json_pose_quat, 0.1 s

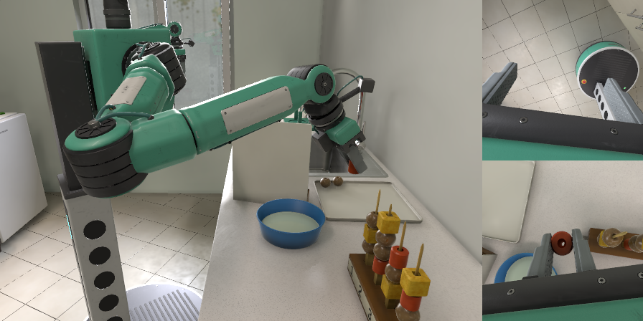R 333 -663 1147, 55 -18 -82, -31 -95 0, 24. L 442 514 1217, 0 0 -100, 0 -100 0, 110. Base. Camera -229 -1082 1409, 51 78 -36, 84 -55 -1
{"right": {"position": [0.333, -0.663, 1.147], "rotation": [0.047, 0.942, -0.149, 0.297], "gripper": 0.024}, "left": {"position": [0.442, 0.514, 1.217], "rotation": [0.000, 1.000, 0.000, -0.001], "gripper": 0.110}, "base": [0.000, 0.000, 0.000]}

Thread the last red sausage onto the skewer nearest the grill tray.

{"right": {"position": [0.295, -0.706, 1.156], "rotation": [0.080, 0.919, -0.255, 0.290], "gripper": 0.022}}
